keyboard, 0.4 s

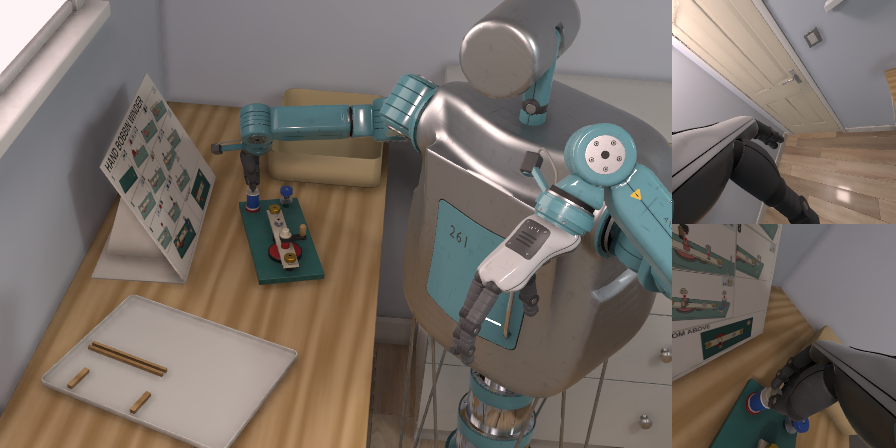R -132 1100 1824, 5 100 0, -11 0 99, 5, tips 15 34 124, 24 55 125, 5 53 125. L 215 684 839, 0 100 0, 76 0 65, 96, tips 15 12 123, 21 -106 124, 4 -106 125. Base. Camera 1188, 3 55 83, 100 -5 0

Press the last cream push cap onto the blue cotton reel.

R> d1 f7 w1 x5
